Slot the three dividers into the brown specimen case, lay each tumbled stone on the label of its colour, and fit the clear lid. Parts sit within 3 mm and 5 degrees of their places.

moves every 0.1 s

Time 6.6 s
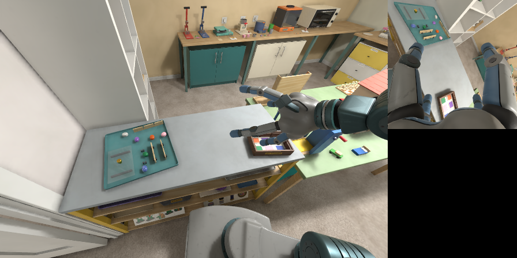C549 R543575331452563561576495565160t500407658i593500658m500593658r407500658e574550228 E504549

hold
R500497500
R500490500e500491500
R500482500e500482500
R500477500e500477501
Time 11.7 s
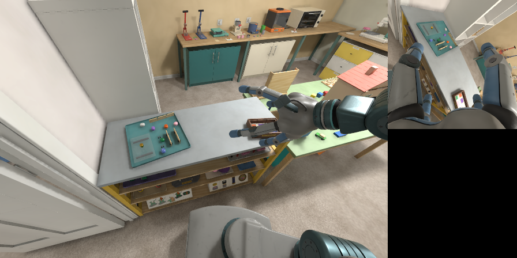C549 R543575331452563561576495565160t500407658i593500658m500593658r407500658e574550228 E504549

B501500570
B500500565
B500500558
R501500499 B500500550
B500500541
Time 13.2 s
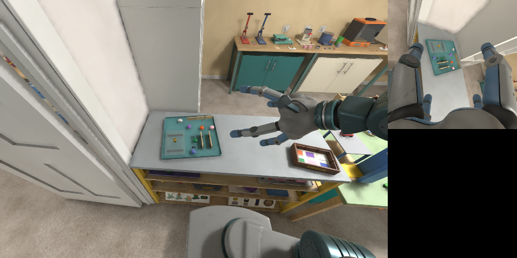C549 R543575331452563561576495565160t500407658i593500658m500593658r407500658e574550228 E504549

B548500500
B538500500
B525500500
B511500500
hold
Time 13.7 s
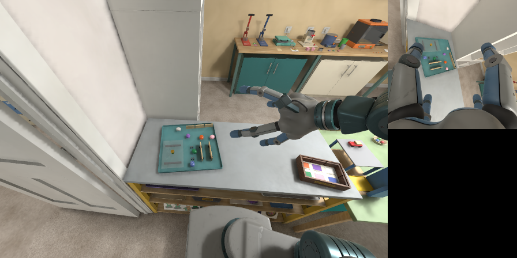C549 R543575331452563561576496565160t500407658i593500658m500593658r407500658e574550227 E504549

hold
hold
hold
E491500
E468500
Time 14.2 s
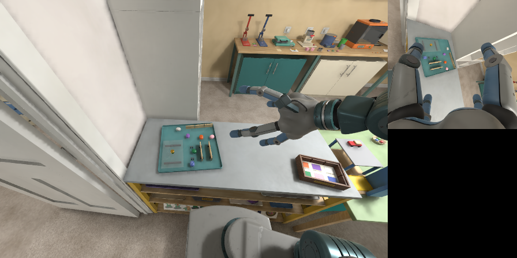C549 R542575331451563560575495566160t500407658i593500658m500593658r407500658e574550228 E504549

E437500
E412500
E404500
E419500
E449500
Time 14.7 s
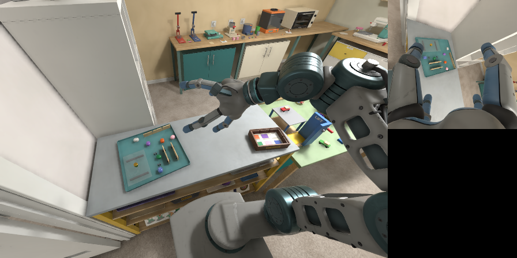C549 R499575341431563536542495590160t500407658i593500658m500593658r407500658e569550260 E480549

hold
hold
hold
hold
hold
hold
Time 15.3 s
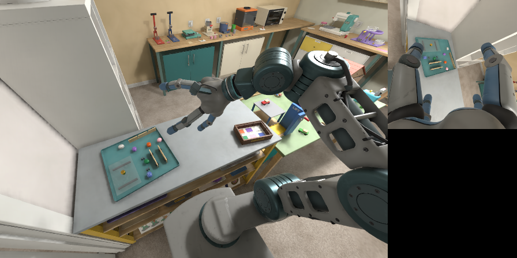C549 R489575341428563530535495594160t500407658i593500658m500593658r407500658e566550266 E475549

R494507505506495496500t500507500i493500500m500493500r507500500
R487515510512490492500t500512500i488500500m500488500r512500500
R481524515517485488500t500511500r511500500
R477528518521482485500t500511499i489500499m500489499r511500499
R475530519523480484500t500511500i489500500m500489500r511500500
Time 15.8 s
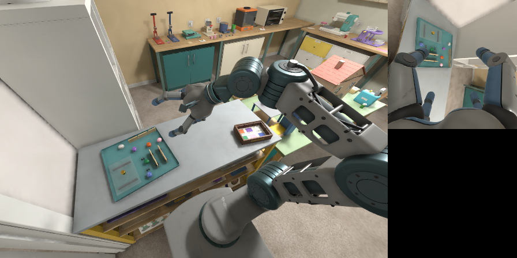C549 R480586348433568530507465593138t500422657i579500658m500579658r421500658e570551275 E475549

R475531520523479484500t500511500i489500500m500489500r511500500
R475532520523479483500t500512500i488500500m500488500r512500500
R475531521522478483500t500512500i489500500m500489500r511500500
R474532521521478483500t500511500i489500500m500489500r511500500
R474532521521477483500t500512500i489500500m500489500r511500500
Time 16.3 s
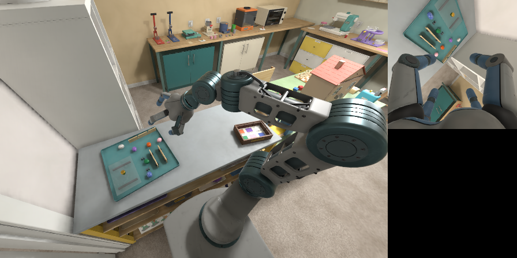C549 R467603359442575532456438565104t500440658i563500658m500563658r437500658e564549294 E475549

R474531520521477482500t500512500i489500500m500489500r511500500
R474531520520477482500t500512500i488500500m500488500r511500500
R474531520519476483500t500512500i488500500m500488500r512500500
R474531520518475483500t500512500i488500500m500488500r512500500
R474532521517475482500t500512500i488500500m500488500r513500500
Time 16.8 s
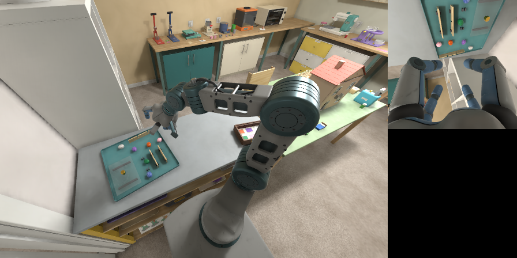C549 R453620369452581535418445514068t500459658i546500658m500546658r454500658e546547309 E475549

R474532521517475482500t500513500i487500500m500487500r513500500
R474532520516474482500t500506500i487500500m500487500r513500500
R474531520515474482500t500506500i493500500m500493500r506500500
R473531521514474481500i494500500m500494500r506500500
R473531522512473481500t500504499i496500499m500496499r504500499
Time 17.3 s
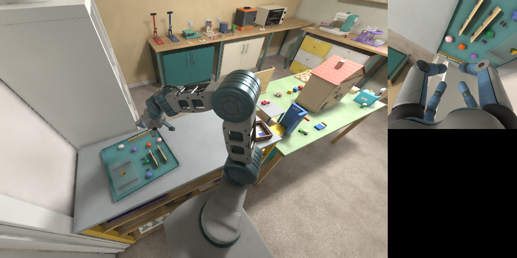C549 R440638380464586537411480460043t500470658i532500658m500532658r467500658e522550323 E475549

R472531522509472480500t500507497i490500496m500490496r511500496e453520525
R472531523505472480500t500499500i498500500m500498500r502500500
R471531524501472480500t500498501
R470530525497471481500
R470529524493471481500
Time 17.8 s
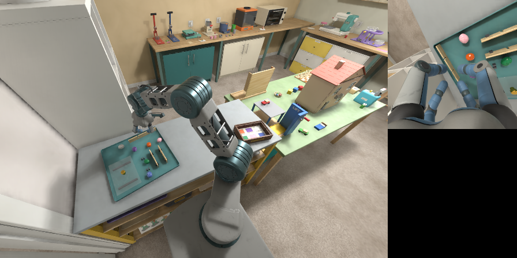C549 R425654393481596523443508418040t500471658i529500658m500529658r471500658e495562338 E475549

R471528524491472482500
R471531524489474485500
R473532521489476487500
R483526515492484492500
R492519507496492497500
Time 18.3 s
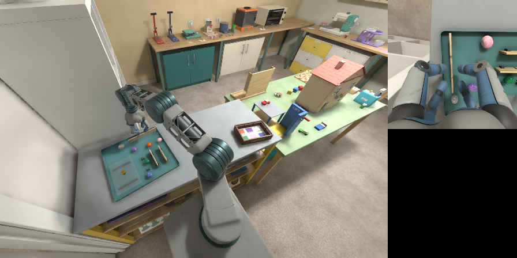C549 R413670402500600500482500402040t500470658i529500658m500530658r471500658e468586356 E475549

R499511504499497499500
R499506502
hold
R500500500
hold
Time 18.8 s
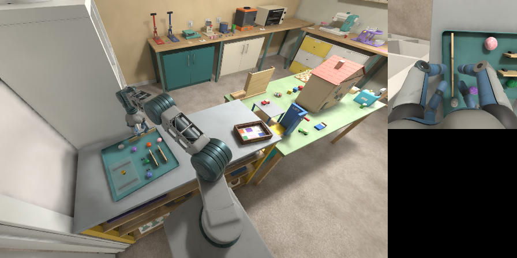C549 R412672402500600500483500401040t500470658i529500658m500530658r471500658e465589357 E475549

hold
R500507500t500505500i494500500m500494500r506500500
R501514500
R502517501t500506500
R502516501t500506500i494500500m500494500r506500500
